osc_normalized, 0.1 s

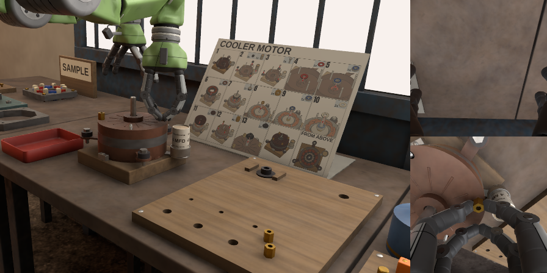R 417 -4 101, -9 -15 -98, 85 -53 0, 7, tips 18 -12 146, 18 12 147, -18 6 145, -18 -5 145. L 483 328 125, 0 0 -100, -31 95 0, 126, tips 19 86 139, 18 -86 139, -18 -86 139, -18 87 139. Base. Camera 40 -710 307, 54 78 -30, 83 -55 6

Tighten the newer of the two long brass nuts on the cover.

[-0.014, 0.016, 0.000, -0.001, 0.000, -0.297, 1.00, 0.000, 0.000, 0.000, 0.000, 0.000, 0.000, 0.000, 0.000, 0.000, 0.000, 0.000, 0.000, 0.000, 0.000, 0.000, 0.000, 0.000, 0.000, -1.00, 0.000, 0.000, 0.000, 0.000, 0.000, 0.000, 0.000, 0.000, 0.000, 0.000, 0.000, 0.000, 0.000, 0.000, 0.000]
